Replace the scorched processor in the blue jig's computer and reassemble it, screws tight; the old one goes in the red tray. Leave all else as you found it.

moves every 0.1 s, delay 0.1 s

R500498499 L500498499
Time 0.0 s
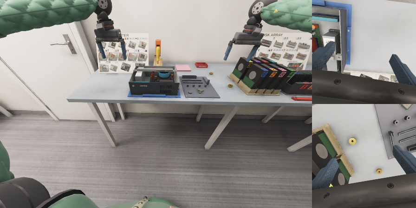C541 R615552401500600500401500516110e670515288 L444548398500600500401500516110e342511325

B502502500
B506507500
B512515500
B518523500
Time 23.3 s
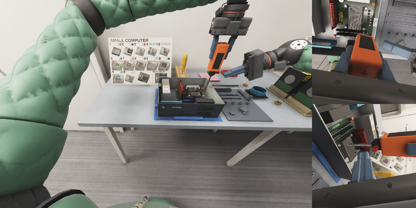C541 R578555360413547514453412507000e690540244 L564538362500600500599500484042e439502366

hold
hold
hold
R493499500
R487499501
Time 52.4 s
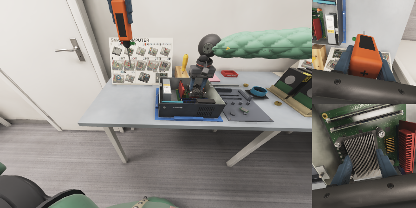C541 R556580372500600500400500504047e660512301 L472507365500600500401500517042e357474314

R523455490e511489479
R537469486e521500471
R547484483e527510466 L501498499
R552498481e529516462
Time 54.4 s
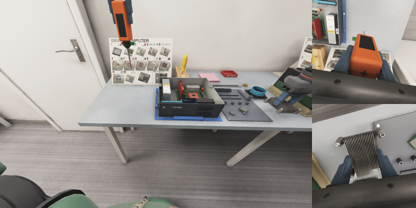C541 R649583338500600500400500504047e693545221 L471507365500600500401500517042e357474315

R505520497
R499511499500500500500
R499505499500500500518
hold
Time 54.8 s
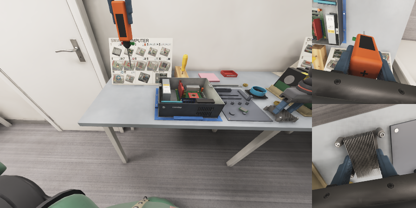C541 R653594336500600500400500504047e693548217 L471507366500600500401500517042e357474315

hold
hold
hold
hold
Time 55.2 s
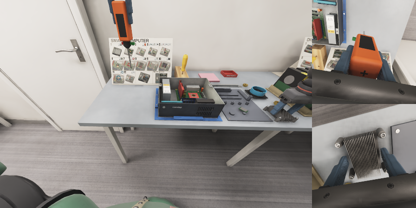C541 R653594336500600500400500504065e693549217 L471507366500600500401500517042e357474315

hold
hold
hold
R498498500
hold
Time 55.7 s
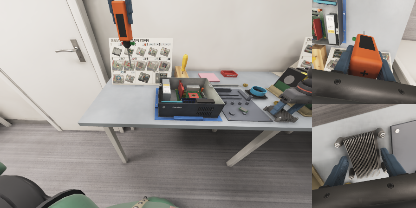C541 R653594336500600500400500504065e694549217 L471507366500600500401500517042e357474315

hold
hold
R499492499
R498484499
R495475501
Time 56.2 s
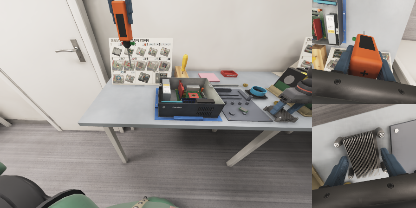C541 R653593336500600500400500504065e694548217 L471507366500600500401500517042e357474315

R489469503
R475468508
R462470512e498478532
R452477516e496474540
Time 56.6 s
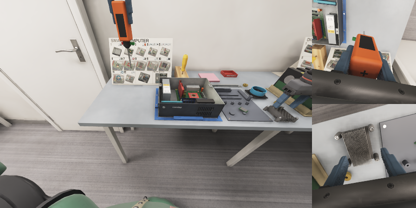C541 R646581339500600500400500504065e693543225 L471507366500600500401500517042e357474315

R450482517e494475543
R449487517e492474544
R450488516
R448488516
